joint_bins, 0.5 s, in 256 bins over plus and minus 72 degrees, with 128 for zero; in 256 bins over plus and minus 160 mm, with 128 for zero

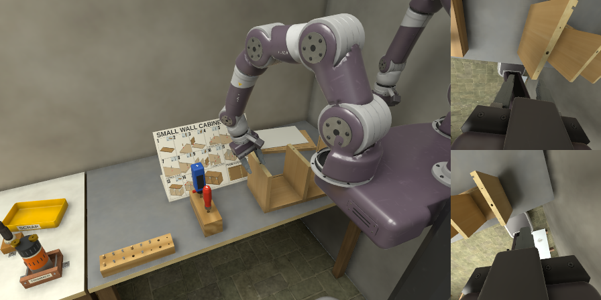R joints 14 30 20 114 -1 16 -2, 380 -269 1124, -1 0 -100, -20 -98 0, 0. L joints 16 32 58 66 29 40 -36, 405 218 1042, -11 -35 -93, 12 -93 34, 48. Torso joints 962. Base. Camera -296 593 1659, 77 -29 -57, -36 -93 -2

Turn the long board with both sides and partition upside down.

133 141 133 115 170 135 82 0 128 128 128 128 128 128 128 0 128 128 128 128
